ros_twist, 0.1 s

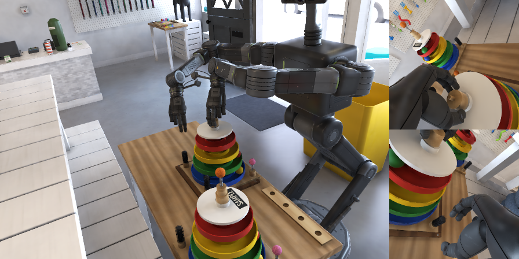R 480 -273 203, 0 0 -100, 40 92 0, 49, tips 15 15 124, 23 79 125, 6 79 125, -10 41 66, -21 39 60. L 401 -113 275, -1 0 -100, -63 -78 0, 39, tips 14 -20 124, 24 -73 125, 6 -74 125, -10 -40 66, -21 -39 60. Base. Camera 890 879 845, -33 -81 -48, -90 42 -10

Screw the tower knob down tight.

right_twist: {linear: {x: 0.000, y: 0.000, z: 0.000}, angular: {x: 0.00, y: 0.00, z: 0.00}}
right_gripper: {position: 0.049}
right_thumb: {thumb_x: 0.000, thumb_y: 0.000, thumb_z: 0.000}
right_index: {index_x: 0.000, index_y: 0.000, index_z: 0.000}
right_middle: {middle_x: 0.000, middle_y: 0.000, middle_z: 0.000}
right_ring: {ring_x: 0.000, ring_y: 0.000, ring_z: 0.000}
right_little: {little_x: 0.000, little_y: 0.000, little_z: 0.000}
left_twist: {linear: {x: -0.002, y: -0.007, z: -0.001}, angular: {x: 0.00, y: 0.00, z: -0.10}}
left_gripper: {position: 0.030}
left_thumb: {thumb_x: 0.000, thumb_y: 0.000, thumb_z: 0.000}
left_index: {index_x: 0.000, index_y: 0.000, index_z: 0.000}
left_middle: {middle_x: 0.000, middle_y: 0.000, middle_z: 0.000}
left_ring: {ring_x: 0.000, ring_y: 0.000, ring_z: 0.000}
left_little: {little_x: 0.000, little_y: 0.000, little_z: 0.000}
cmd_vel: {linear: {x: 0.000, y: 0.000}, angular: {z: 0.00}}
